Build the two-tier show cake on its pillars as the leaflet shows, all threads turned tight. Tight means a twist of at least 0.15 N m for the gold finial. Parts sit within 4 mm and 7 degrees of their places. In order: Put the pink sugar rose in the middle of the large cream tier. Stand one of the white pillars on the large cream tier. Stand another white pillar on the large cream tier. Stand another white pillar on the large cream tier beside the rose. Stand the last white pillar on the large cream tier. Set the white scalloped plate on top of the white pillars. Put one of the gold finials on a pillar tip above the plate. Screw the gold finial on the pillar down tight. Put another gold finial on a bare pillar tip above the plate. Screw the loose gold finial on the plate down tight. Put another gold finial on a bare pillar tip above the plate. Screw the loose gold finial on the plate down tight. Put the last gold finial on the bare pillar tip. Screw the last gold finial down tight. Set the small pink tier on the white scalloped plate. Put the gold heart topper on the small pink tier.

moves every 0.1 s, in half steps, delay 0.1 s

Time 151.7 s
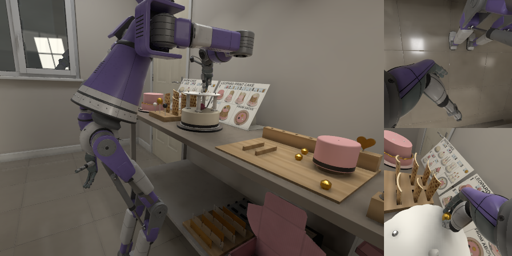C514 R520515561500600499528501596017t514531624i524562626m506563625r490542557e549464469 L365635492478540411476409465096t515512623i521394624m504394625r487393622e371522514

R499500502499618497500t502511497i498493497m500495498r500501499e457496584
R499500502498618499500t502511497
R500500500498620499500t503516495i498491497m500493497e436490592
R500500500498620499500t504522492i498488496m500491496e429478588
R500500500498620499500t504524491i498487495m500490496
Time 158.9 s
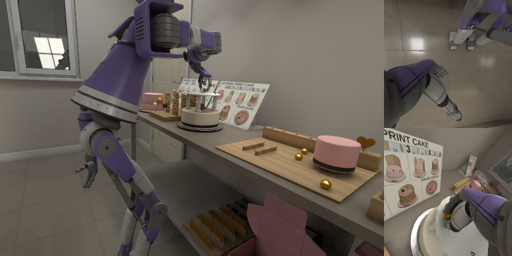C514 R520515562501600500571499429016t511532623i524562625m507564624r490543556e516457509 L365635492478540411476409466096t515512623i521394624m504394625r487393622e371522514

Rt509517495
Rt509516495i498494498
Rt509514496i498495498m500493497
R499502497501498503500t504507499i499498500m500497499
R499502497501492503500t499500500i500499500m500501500
R500502500501466503500t500499500i500501500e523498486
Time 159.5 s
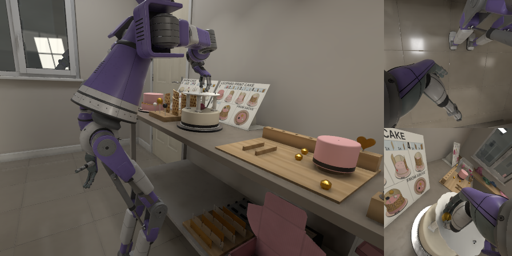C514 R520515561501600500564499423017t511531624i524562625m506564625r490543556e516457509 L365635492478540411476409466096t515512623i521394624m504394625r487393622e371522514

R502502501499430502500t500499499i500501499m500502500e544500471
R501502503501410503500t500499499i500502499m500503500
R499502502502404501500t499498499i500503500m500504500e560500453
R500498500500428500500t499498500i500503500m500502500e548512461
R500500500500466500500t500498500i500503500r500500501
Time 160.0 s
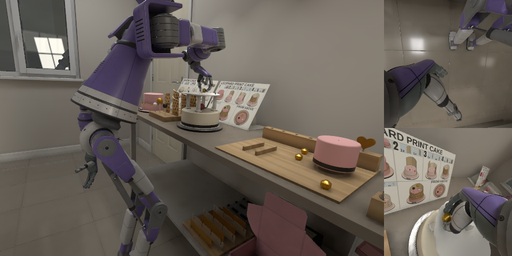C514 R520515562500600500598500480024t511527623i524565624m506568625r490543556e528457500 L365635492478540411476409465096t515512623i521394624m504394625r487393622e371522514

Rt502498501i500503501m500501501r500498505
Rt503498501r500499505
Rt504500501i499502501r500498509
Rt503505500i499495500m500495500
hold
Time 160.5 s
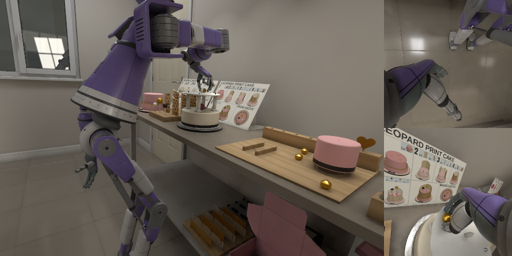C514 R520515562500600500599500488029t513525624i524569626m506569626r490541562e529458499 L365635492478540411476409466096t515512623i521394624m504394625r487393622e370522514

Rt501505500i500494500m500494500
Rt500499500i500495500m500495500
Rt501508498i500496499m500496498
Rt503525491i498489495m500489494r500500497
Rt505539482i497483493m499484491
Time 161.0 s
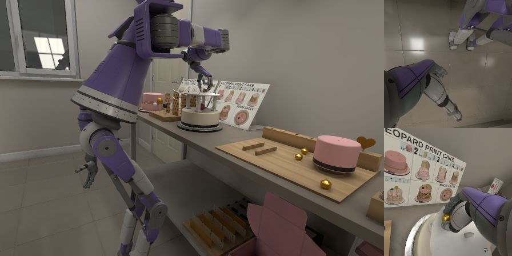C514 R520515562500600500599500488018t515529624i524562625m506562625r490540566e529458499 L365635492478540411476409465096t515512623i521394624m504394625r487393622e370522514

Rt505540480i497482492m499482491r500500497
R500498500500510500500i497481492m499481491r500500497
R500498500500526500500i497480492r500500497
R500500500500536500500r500500497
R501500498500540500500m501480490r500501497
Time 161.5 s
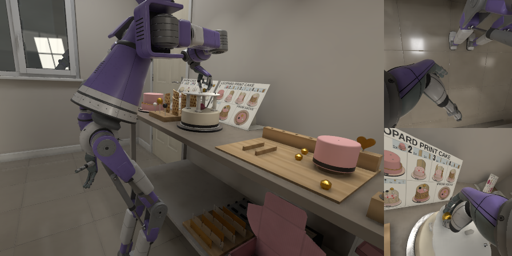C514 R520515562500600500596500473013t513533623i525561625m503561625r490540560e527459501 L365635492478540411476409465096t515512623i521394624m504394625r487393622e370522514

R501500498500540500500
R503500499500540500500t509536482m503483491r500501497e474500519
R503500499500542500500t510535483i495482492m504484492r500501498e472488518
R501500498500542500500t511533484i495483493m503484492e472486518
R501500498500540500500t512532486i495484493m501484492r500501499e475488517
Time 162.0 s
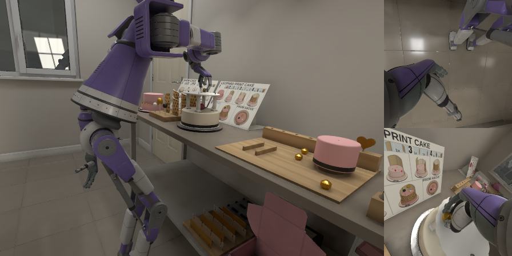C514 R520515562500600500582500443013t509533623i526560624m504562625r490542557e521459505 L365635492478540411476409465096t515512623i521394624m504394625r487393622e371522514

R501500498500540500500t513530487i495485494m501485493r500501499e474488515
R501500498500530500500t513529488i495485494
Rt514529488i496485494m499486494
Rt515528488m500487494
hold
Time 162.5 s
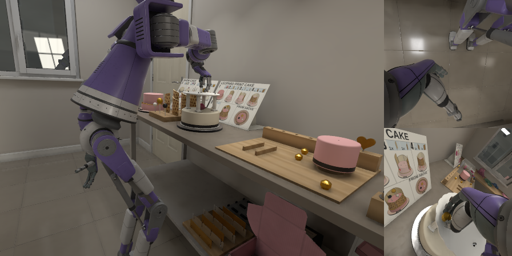C514 R520515562500600500566500425014t509532623i525561625m505561625r490543556e516458509 L365635492478540411476409465096t515512623i521394624m504394625r487393622e371522514

Rt515527490
R502500501500502500500t507513497i498493498m499494498
Rt499500500i500501500m499500500
Rt500500499m499501500
Rt501499500i500502500m500502500
Rt501499500i500502500m500502500
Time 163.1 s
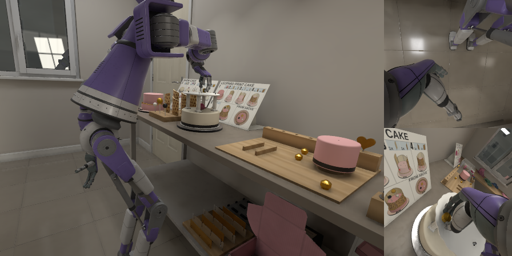C514 R520515562500600500566500425018t507529623i525562625m505563625r490543556e516458509 L365635492478540411476409465096t515512623i521394624m504394625r487393622e371522514

Rt501498500i500504500m500503500
Rt504494500i500506500m500506500r500498504
Rt506495501i499505500m501504500r500497506
Rt505497501r500498508
hold
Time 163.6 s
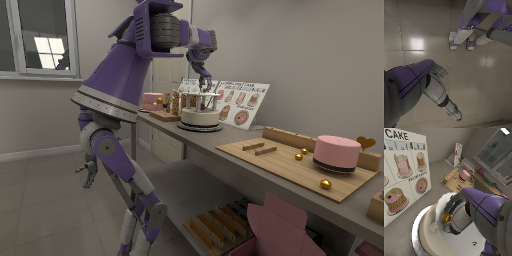C514 R520515562500600500566500425030t513524624i525569625m506569625r490540560e516458509 L365635492478540411476409465096t515512623i521394624m504394625r487393622e371522514

R500486500r500500504e498482499
R500468500500498500500t501501500e498468499
R500458500500480500500
R501462498500454500500r500500501e530474478
R502466497500438500500
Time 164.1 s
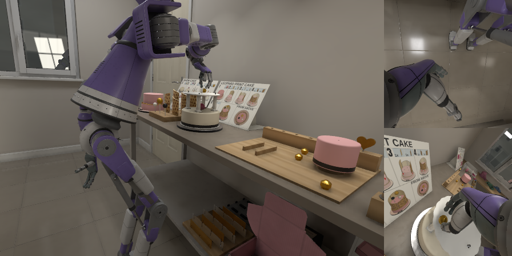C514 R520509562500600500573500432030t514524624i524569625m506569625r490540565e517452508 L365635492478540411476409466096t515512623i521394624m504394625r487393622e371522514

R505470496500434500500
R517472480499436502500
R536476457499446502500e566460428
R560484426502466501500e574458407
R578492400e576472392
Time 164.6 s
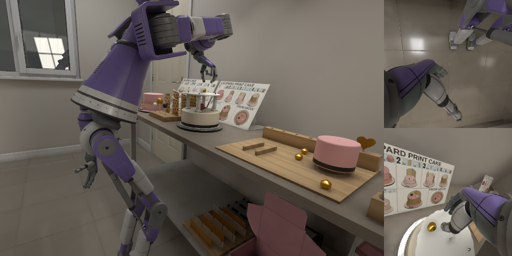C514 R526501555500600500598500481030t515524624i524569625m506569625r490540566e530444495 L365635492478540411476409466096t515512623i521394624m504394625r487393622e371522514

R591500384500502500500e568472382
R594500382498506499500e548456377
R589500386497506501500e536466381
R592498383499508502500e535490371
R593500384499508502500e527502369
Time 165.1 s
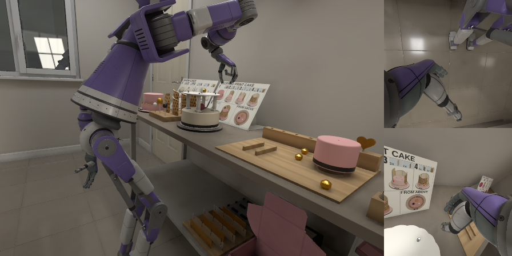C514 R549501525500600500598500480030t515524624i524569625m506569625r490540566e546435464 L365635492478540411476409466096t515512623i521394624m504394625r487393622e371522514

R594500382498506499500e517512370
R589500386498506499500e506516377
R589500386500506500500e499530377
R592500385500506500500e489534380
R594500382498506499500e481536390
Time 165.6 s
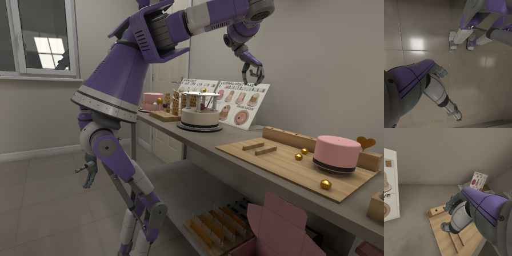C514 R574501494499600500597501474030t515524624i524569625m506569625r490540566e550438429 L365635492478540411476409465096t515512623i521394624m504394625r487393622e371522514

R594500382498506499500e474532402
R591498387501506498500e472530417
R591500387501506498500e470528427
R592500385498506499500
R587512389498506499500
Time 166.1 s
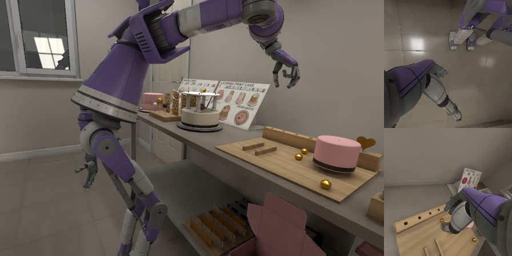C514 R599501463499600500595501469030t515524624i524569625m506569625r490540566e543447404 L365635492478540411476409465096t515512623i521394624m504394625r487393622e371522514

R580528397501506498500
R564552420
R544574445498504499500
R524590473
R511598490
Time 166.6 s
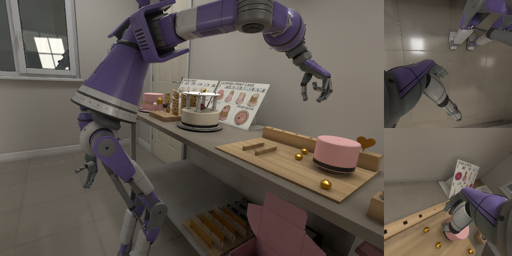C514 R616514441499600500594501465030t515524624i524569625m506569625r490540566e539454396 L365635492478540411476409465096t515512623i521394624m504394625r487393622e371522514

R503600499
R499600502
R499602502
R500602500
R500586500
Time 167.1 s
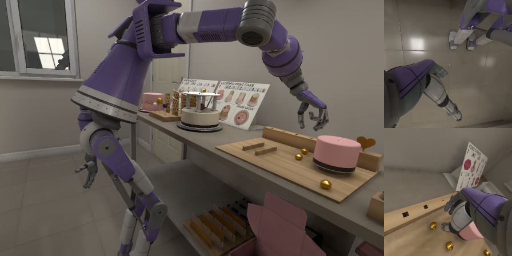C514 R616541441499600499594500465030t515524624i524569625m506569625r490540566e543461401 L365635492478540411476409466096t515512623i521394624m504394625r487393622e371522514

R499568502
R500538500
R500516500
hold
hold
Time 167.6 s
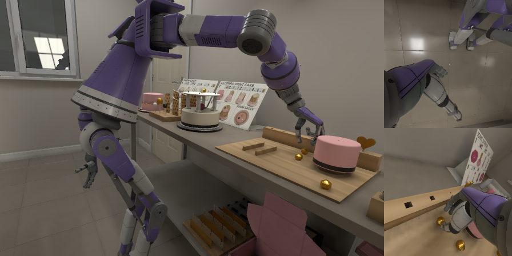C514 R616553441500600500594500465030t515524624i524569625m506569625r490540566e545466405 L365635492478540411476409465096t515512623i521394624m504394625r487393622e371522514

R500502500
R500514500
R500526500
R500530500
R500530500
R500526500
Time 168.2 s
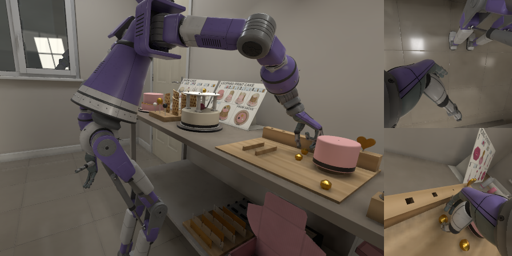C514 R617559440500600500594500465030t515524624i524569625m506569625r490540566e546469408 L365635492478540411476409465096t515512623i521394624m504394625r487393622e371522514

R499520502
R500512500
R500504500
hold
hold
Rt500505500i500496500m500495500
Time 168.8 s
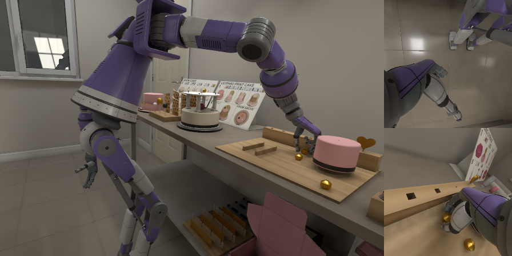C514 R616562441500600500594500465030t515524624i524569625m506569625r490540566e546470409 L365635492478540411476409465096t515512623i521394624m504394625r487393622e371522514

hold
Rm500495500
Rt500504500i500496500m500497500
Rt501507498i499498499m500497498r500500499
Rt502520494i498492498m499491496r500500497
Rt503528489i498489496m499487494
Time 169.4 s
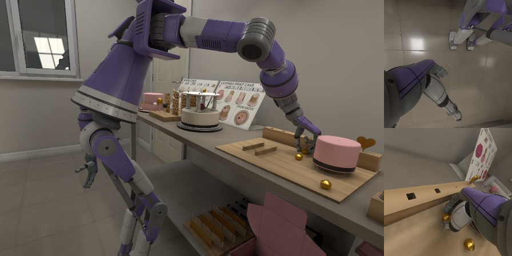C514 R616562441500600500594500465020t515529624i524564625m506564625r490540566e546470409 L365635492478540411476409465096t515512623i521394624m504394625r487393622e371522514

Ri498488496r500500497
R500490500i498486496m500485494r500500497
R500472500
R500442500t502523491i498487496m500486494r500500497
R498414499t502521492i499489496m500487495
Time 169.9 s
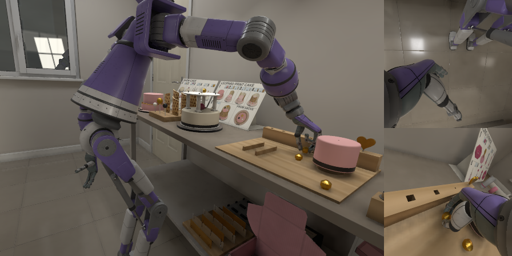C514 R616558441500600500594500465016t515532624i523563625m506563625r490540561e545468406 L365635492478540411476409465096t515512623i521394624m504394625r487393622e371522514

R500390500t501518494i499491497m500489496r500501497
R500378500
R500374500t502520493r500501498
R500376500m499488495r500501498
R500376500t502519493m499489495e487470483
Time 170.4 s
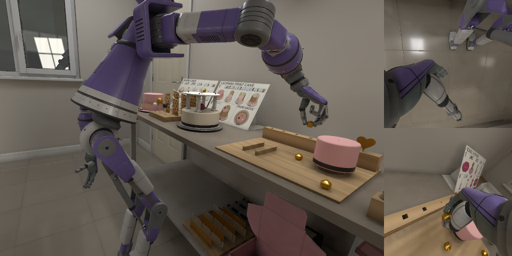C514 R616531440500600500594500465017t514531624i524563625m507564625r490541557e541462398 L365635492478540411476409465096t515512623i521394624m504394625r487393622e371522514

R500384500t502518494r500501499e492470490
R500404500
R500434500
R500462500t502520493r500501500
R500484500
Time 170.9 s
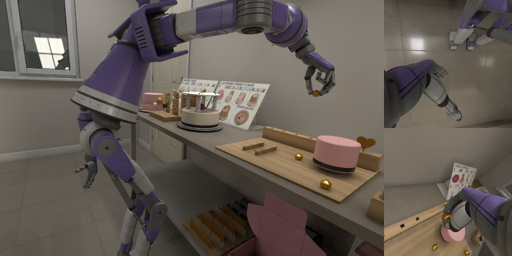C514 R616503440500600500594500465017t514531624i524563625m506563625r490542556e539455396 L365635492478540411476409465096t515512623i521394624m504394625r487393622e371522514

hold
R502500501
hold
B495500500
B483500500
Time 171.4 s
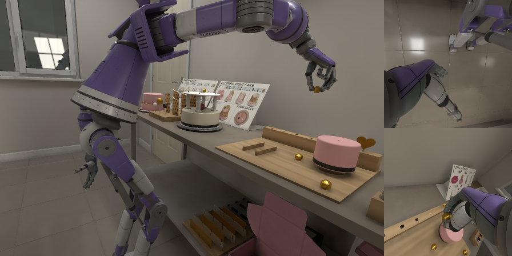C514 R616502440500600500594500465017t514531624i524563625m506563625r490543556e539455396 L365635492478540411476409465096t515512623i521394624m504394625r487393622e371522514

B468501500
B460501500
B461501500
B473500500
hold
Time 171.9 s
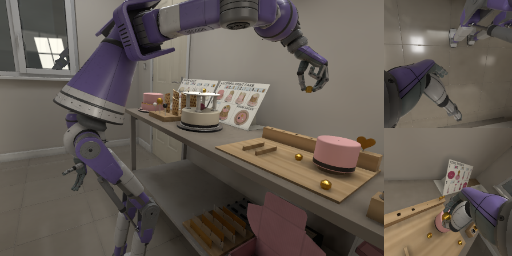C514 R603502431500600500594500465017t514531624i524563625m506563625r490543556e526455387 L352635483478540411475409465096t515512623i521394624m504394625r487393622e358522506

hold
hold
hold
R495498497
hold
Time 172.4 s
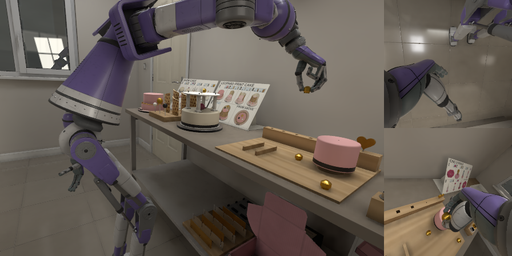C514 R602502431500600500594500465017t514531624i524563625m506563625r490543556e524455386 L351635482478540411476409465096t515512623i521394624m504394625r487393622e356522505

hold
hold
hold
R483500516500484500500
R466500536500466500500
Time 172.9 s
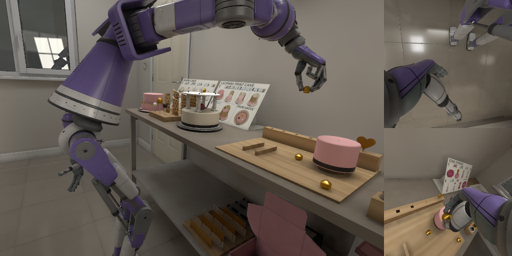C514 R602502430500600500594500465017t514531624i524563625m506563625r490543556e524455386 L351635482478540411476409465096t515512623i521394624m504394625r487393622e356522504

R450500554500448500500
R439500564500436500500
R435498568502432501500
R433500569502430501500
R432500571502430501500
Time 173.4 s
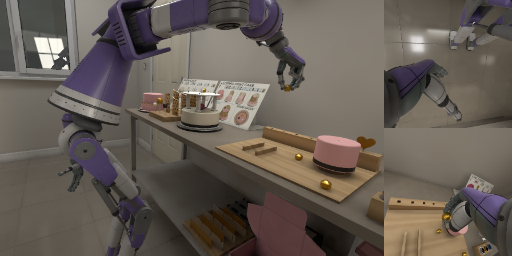C514 R588502444500600499599500512017t514531624i524563625m506563625r490543556e520458380 L351635482478540411476409465096t515512623i521394624m504394625r487393622e356522504

R431500573502428501500
R432500571502430501500
R431500573502428501500
R435500570500430500500e517488515
R433500574500430500500e520484524
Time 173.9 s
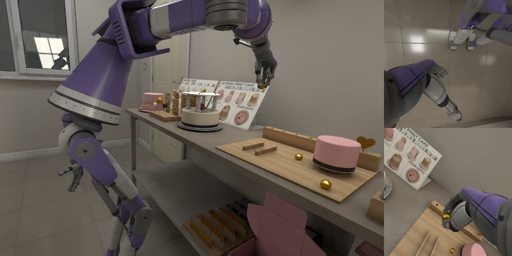C514 R568502465501600500567500574017t514531624i524563625m506563625r490543556e520457380 L351635482478540411476409465096t515512623i521394624m504394625r487393622e356522504

R434500572501432503500e525484532
R433500569501430503500
R432500571502428501500
R434500572502430501500
R432500571499430502500
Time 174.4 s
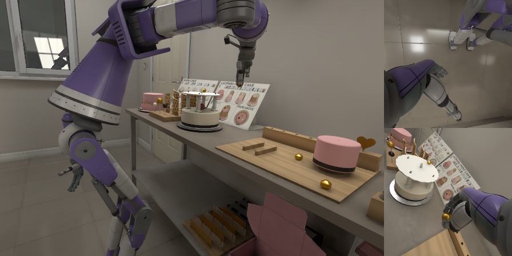C514 R551502484501600500509500600017t514531624i524563625m506563625r490543556e528454392 L351635482478540411476409465096t515512623i521394624m504394625r487393622e356522504

R432500571499430502500e538490575
R432500571502430501500e535492583
R435498570502430501500e531494590
R432498571500430500500e528498600
R432502571500430500500e522504608
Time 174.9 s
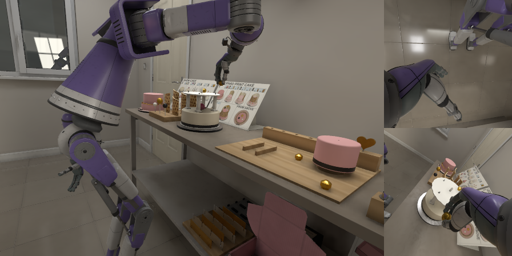C514 R534502501500600500452500588017t514531624i524563625m506563625r490543556e536453409 L351635482478540411476409465096t515512623i521394624m504394625r487393622e356522504

R432504571500430500500e515508615
R435500570502432501500e506508619
R438508565502436501500e497510616
R445520558500442500500e489512606
R464530539500462500500
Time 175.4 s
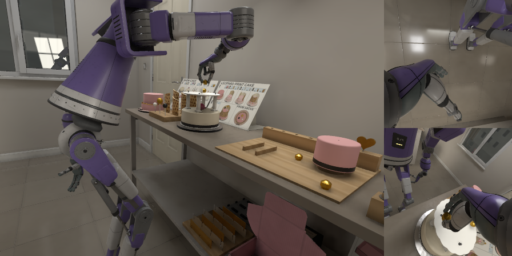C514 R515503521500600500407500537017t514531624i524563625m506563625r490543556e538455446 L351635482478540411476409465096t515512623i521394624m504394625r487393622e356522504

R485536517500484500500
R497524501
hold
R500500500501500498500
hold
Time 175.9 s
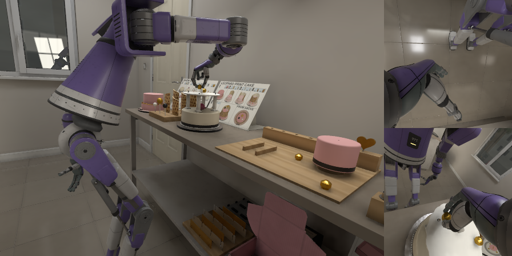C514 R512509525500600500403500526017t514531624i524563625m506563625r490543556e537458450 L351635482478540411476409465096t515512623i521394624m504394625r487393622e356522504

R500502500500500500500
R502508497497500505500
R503514492492500509500
R503518492492500509500
R503520495
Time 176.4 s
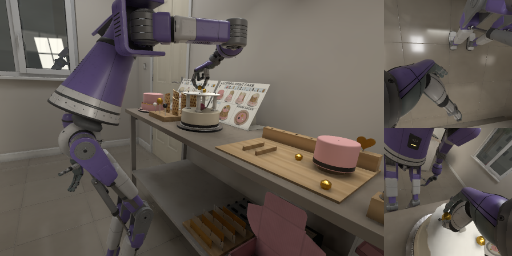C514 R512511524496600497403497526017t514531624i524563625m506563625r490543556e537460450 L351635482478540411476409465096t515512623i521394624m504394625r487393622e356522504

R501516498499500502500
R501514498
R500510500
hold
hold
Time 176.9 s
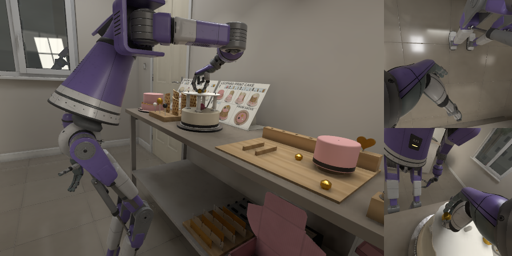C514 R512514523494600496403496526017t514531624i524563625m506563625r490543556e537462450 L351635482478540411476409465096t515512623i521394624m504394625r487393622e356522504

R500500500498548499500e509488451
R501502498498596499500
R500502496502608501500t503520493i498490497m499488495e511466403
R499502497502600501500
R498502499502588501500t504521493e493428451
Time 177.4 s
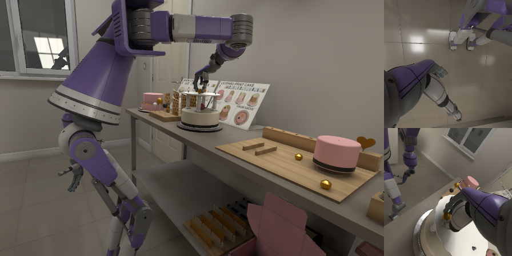C514 R512514523494600499430497571016t514532624i524563625m506563625r490543556e539458437 L351635482478540411476409465096t515512623i521394624m504394625r487393622e356522504

R498500499502572501500
R499502497500560500500
R498502499499558502500t503520493e495468497
R497502498499560502500e504518490 Le497500501
R498502499500570500500e512554491
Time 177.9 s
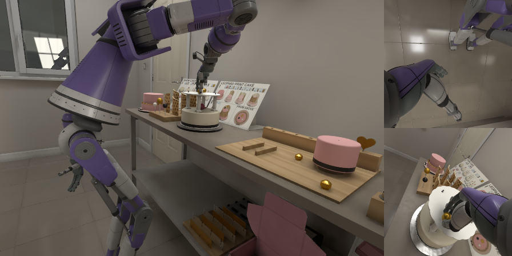C514 R512515523494600503488496599016t515532624i524563625m506563625r490543556e537442430 L351635482478540411476409465096t515512623i521394624m504394625r487393622e356522504

R500502500501578498500
R502502501502586501500
R499502502500602500500
R498502503500616500500e489506613
R500502504501620498500
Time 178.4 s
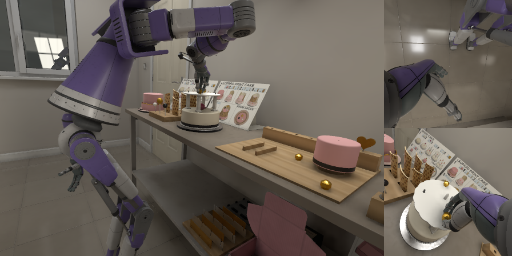C514 R511515523498600507566496575016t514532624i524563625m505563625r490543556e538451443 L351635482478540411476409465096t515512623i521394624m504394625r487393622e356522505

R499502502498622499500e463504635
R499502502498620499500e449474628
R499502502497620498500e437454616
R499502502497622498500e433454600
R499500502497612501500e434454579
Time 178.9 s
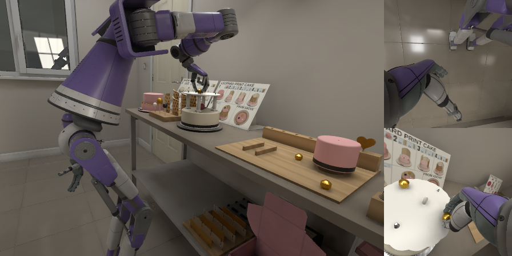C514 R512515524505600506599496486016t514532624i524563625m505563625r490543556e529446469 L351635482478540411476409465096t515512623i521394624m504394625r487393622e356522505

R499500502497590501500e450468554
R497502501497568501500e439444545 Le500500500
R498502499497558501500e413414545
R499500502500552500500e411426541
R501500503502534501500e445462525
